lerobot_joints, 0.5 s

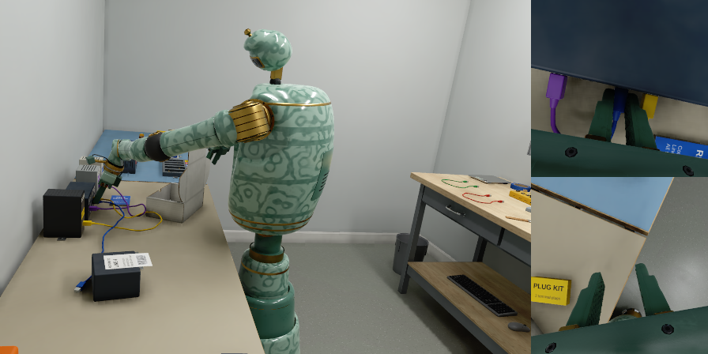R joints 85 80 -106 128 -157 79 -117, 399 -391 134, 40 -18 -90, -42 -91 -1, 37. L joints 70 1 -81 39 68 -82 99, 635 102 49, 35 20 -92, 49 -87 0, 14. Torso joints 409. Base. Camera -332 1438 627, 24 -93 -26, -95 -28 11
{"right_j1.pos": 85.1, "right_j2.pos": 80.4, "right_j3.pos": -106.0, "right_j4.pos": 127.9, "right_j5.pos": -156.9, "right_j6.pos": 78.9, "right_j7.pos": -117.2, "right_grip.pos": 34, "left_j1.pos": 69.7, "left_j2.pos": 0.5, "left_j3.pos": -80.6, "left_j4.pos": 39.0, "left_j5.pos": 67.8, "left_j6.pos": -82.3, "left_j7.pos": 99.2, "left_grip.pos": 13, "t1.pos": 409.1, "forward.pos": 0.0, "left.pos": 0.0, "turn_left.pos": 0.0}

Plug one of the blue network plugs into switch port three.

{"right_j1.pos": 85.1, "right_j2.pos": 79.8, "right_j3.pos": -106.0, "right_j4.pos": 127.2, "right_j5.pos": -156.5, "right_j6.pos": 78.8, "right_j7.pos": -117.4, "right_grip.pos": 34, "left_j1.pos": 70.2, "left_j2.pos": -1.5, "left_j3.pos": -81.0, "left_j4.pos": 33.6, "left_j5.pos": 65.9, "left_j6.pos": -78.2, "left_j7.pos": 96.0, "left_grip.pos": 0, "t1.pos": 409.0, "forward.pos": -0.1, "left.pos": 0.0, "turn_left.pos": 0.0}
